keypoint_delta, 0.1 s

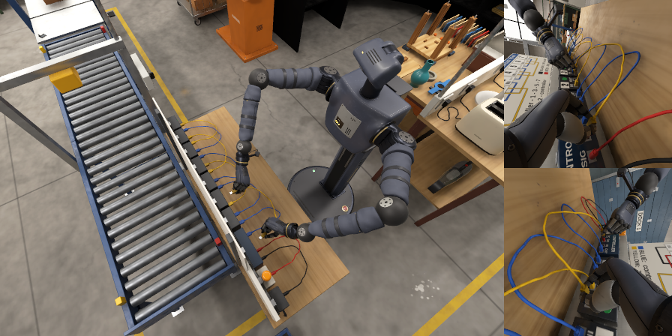R -101 1127 515, -55 77 -33, 50 -2 -87, 3, tips 15 35 124, 15 61 126, 7 45 63, -10 43 56, -22 42 51. L 37 1126 297, -56 77 -30, 52 5 -85, 2, tips 15 -35 124, 16 -59 125, 7 -45 63, -10 -43 57, -22 -41 52. Base. Camera 1227, -2 87 49, 100 2 0

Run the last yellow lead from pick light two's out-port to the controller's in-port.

R483507493504500493500501501t501508498i501491498m500500500r500500501l501499501 L485507490494500507500501500t501493498i501507498m500500500r500500500l501500500 B500500500
